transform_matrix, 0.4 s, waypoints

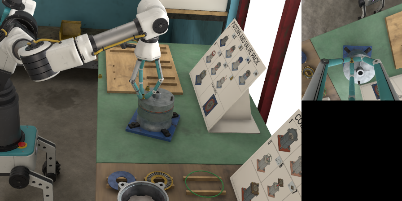R 563 -485 129, -1 0 -100, 78 62 -1, 8, tips 0 -11 199, 9 6 199, -8 6 199. Base. Camera 353 -1747 908, 16 83 -53, 99 -13 9
matrix: -0.621 0.783 -0.005 0.563 0.783 0.621 -0.004 -0.485 0.000 -0.007 -1.000 0.129; gripper: 0.008; thumb: 0.000 -0.011 0.199; index: 0.009 0.006 0.199; middle: -0.008 0.006 0.199
base: 0.000 0.000 0.000

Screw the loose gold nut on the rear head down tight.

matrix: -0.991 0.136 -0.002 0.563 0.136 0.991 -0.003 -0.485 0.001 -0.004 -1.000 0.130; gripper: 0.013; thumb: 0.000 -0.013 0.199; index: 0.012 0.007 0.199; middle: -0.011 0.007 0.199
